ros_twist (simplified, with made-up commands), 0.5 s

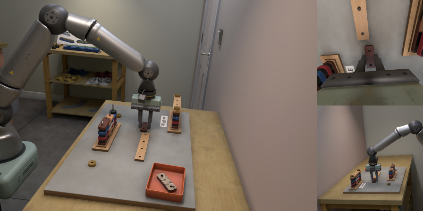R 179 -513 32, 0 0 -100, 2 100 0, 25. Base. Camera -752 -579 501, 93 2 -38, 5 -99 8

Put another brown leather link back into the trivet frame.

twist: {linear: {x: -0.003, y: 0.009, z: 0.073}, angular: {x: 0.00, y: 0.00, z: 0.00}}
gripper: {position: 0.023}
cmd_vel: {linear: {x: 0.000, y: 0.000}, angular: {z: 0.000}}
